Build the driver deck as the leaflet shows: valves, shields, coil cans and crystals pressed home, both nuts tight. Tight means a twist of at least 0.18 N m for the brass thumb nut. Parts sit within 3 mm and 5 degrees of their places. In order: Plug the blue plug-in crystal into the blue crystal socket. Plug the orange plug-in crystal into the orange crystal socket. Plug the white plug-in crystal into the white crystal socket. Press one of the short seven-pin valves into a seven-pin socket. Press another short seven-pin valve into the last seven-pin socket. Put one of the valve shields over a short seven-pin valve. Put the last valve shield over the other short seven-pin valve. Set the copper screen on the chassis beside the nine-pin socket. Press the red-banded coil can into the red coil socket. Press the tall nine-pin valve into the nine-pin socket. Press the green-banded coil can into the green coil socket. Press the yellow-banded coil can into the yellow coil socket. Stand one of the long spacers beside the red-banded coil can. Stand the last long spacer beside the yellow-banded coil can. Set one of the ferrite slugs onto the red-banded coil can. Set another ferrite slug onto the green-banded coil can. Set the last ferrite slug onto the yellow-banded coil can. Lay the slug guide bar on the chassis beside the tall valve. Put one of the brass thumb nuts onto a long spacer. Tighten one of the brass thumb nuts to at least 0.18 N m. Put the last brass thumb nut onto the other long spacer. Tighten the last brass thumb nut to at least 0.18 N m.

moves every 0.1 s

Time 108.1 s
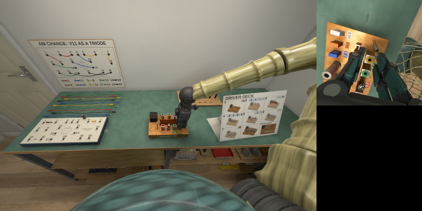C545 R540639353499600501502501400029e640520329

R502459502500498500500e514490479
R510457511499492500500e519493475
R518460521499485499497e523499475
R526468529499482499500e525508477
R531476534500481500500e522513481
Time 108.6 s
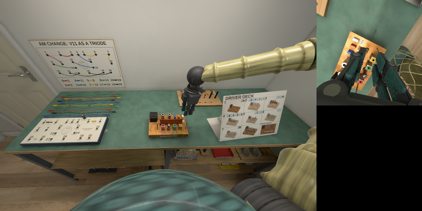C545 R550619363499600500524501403026e651519316

R534484537500481500500e519515485
R535489538500481499500e516515489
R536493538500481499500e511515493
R536496539500481499500e510514495
R536499539500481499500e507514499
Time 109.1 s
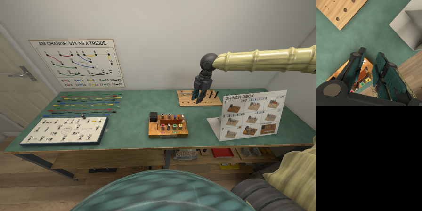C545 R569613383499600500557501418026e660527310

R537502539500481499500
R537504539501481499500
R536505539501481499500
R536506539500481499500
R536508539500481499500e499510508
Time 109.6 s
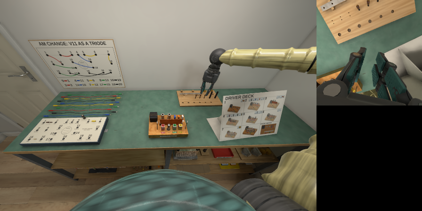C545 R589616405499600499582500443026e661532312

R536511539501481499500
R536512539501481500500
R536513538501481500500
R535515537501481499500
R534519536501481499500e491511517
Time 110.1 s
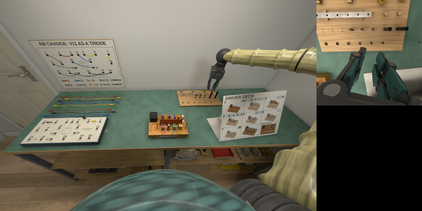C545 R608623425499600499597501475026e658537319

R533522536501481499500e490514519
R530527533501482499500
R526529527501484499500
R517526517501489499500
R508520509
